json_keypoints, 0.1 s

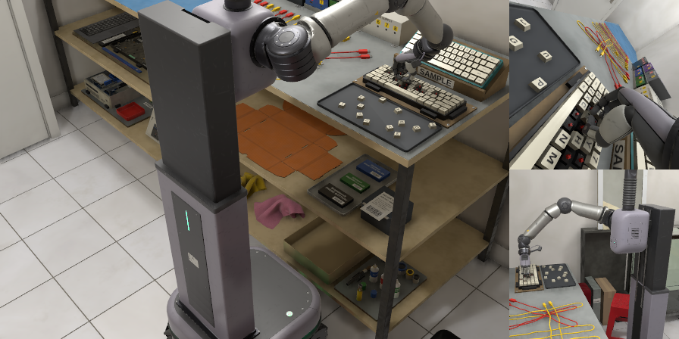R 559 -121 31, 0 0 -100, 6 100 0, 0, tips 15 31 91, 16 48 91, 6 37 63, -8 34 56. Base. Camera -784 -1043 976, 50 60 -62, 75 -66 -4
{"arm": {"points": [559.2, -120.8, 151.2, 558.8, -130.5, 31.2, 560.0, -110.6, 31.2], "thumb": [14.6, 30.9, 90.6], "index": [15.5, 47.6, 91.5], "middle": [5.6, 36.7, 62.7], "ring": [-8.4, 33.6, 55.7]}, "base": [0.0, 0.0, 0.000]}

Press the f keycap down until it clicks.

{"arm": {"points": [558.9, -121.2, 141.4, 558.5, -131.0, 21.4, 559.8, -111.1, 21.4], "thumb": [14.6, 31.0, 90.6], "index": [15.5, 47.7, 91.5], "middle": [5.5, 36.7, 62.9], "ring": [-8.4, 33.6, 56.4]}}
